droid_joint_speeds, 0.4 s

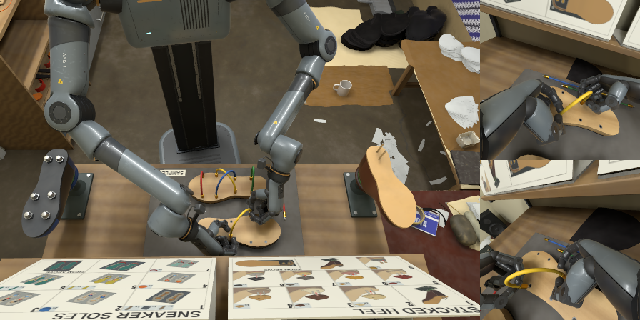R joints 47 25 -66 67 84 -32 45, 591 60 50, -38 70 -60, 92 19 -36, 6, tips 17 30 108, 25 63 108, 6 44 75, -13 40 67. L joints 10 44 -42 103 31 -37 84, 543 125 66, 0 -71 -70, -92 -28 28, 0, tips 16 -38 107, 24 -52 109, 6 -44 68, -13 -41 61. Torso joints 729. Base. Camera 866 6 998, -47 12 -87, 19 98 3

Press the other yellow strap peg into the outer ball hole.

[0.00, 0.00, 0.00, 0.00, 0.00, 0.00, 0.00, 0.93, 0.000, 0.000, 0.000, 0.000, 0.000, 0.000, 0.000, 0.000, 0.000, 0.000, 0.000, 0.000, -0.02, 0.01, 0.00, -0.02, 0.01, 0.04, -0.02, 1.00, 0.000, 0.000, 0.000, 0.000, 0.000, 0.000, 0.000, 0.000, 0.000, 0.000, -0.003, -0.003, 0.000, 0.000, 0.000, 0.000]
